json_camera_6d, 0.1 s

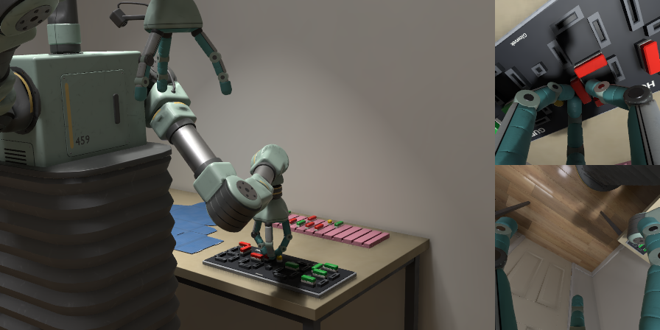R -117 -127 1020, 3 98 21, 58 -19 79, 142, tips 0 -82 147, 71 41 147, -71 41 147. L 62 226 1592, 3 98 20, -76 -11 64, 12, tips 0 19 145, 8 -8 144, -8 -9 143. Base. Camera 590, -3 -98 -21
{"right": {"position": [-0.117, -0.127, 1.020], "rotation": [-0.814, -0.096, 0.573, 0.581, -0.186, 0.793], "gripper": 0.142, "thumb": [0.000, -0.082, 0.147], "index": [0.071, 0.041, 0.147], "middle": [-0.071, 0.041, 0.147]}, "left": {"position": [0.062, 0.226, 1.592], "rotation": [-0.648, 0.171, -0.742, -0.761, -0.112, 0.639], "gripper": 0.012, "thumb": [0.000, 0.019, 0.145], "index": [0.008, -0.008, 0.144], "middle": [-0.008, -0.009, 0.143]}, "base": [0.000, 0.000, 0.000]}

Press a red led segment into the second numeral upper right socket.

{"right": {"position": [-0.117, -0.127, 1.020], "rotation": [-0.814, -0.096, 0.573, 0.581, -0.186, 0.793], "gripper": 0.142, "thumb": [0.000, -0.082, 0.147], "index": [0.071, 0.041, 0.147], "middle": [-0.071, 0.041, 0.147]}, "left": {"position": [0.066, 0.202, 1.595], "rotation": [-0.648, 0.171, -0.742, -0.761, -0.112, 0.639], "gripper": 0.029, "thumb": [0.000, 0.026, 0.146], "index": [0.018, -0.012, 0.146], "middle": [-0.018, -0.012, 0.146]}, "base": [0.000, 0.000, 0.000]}
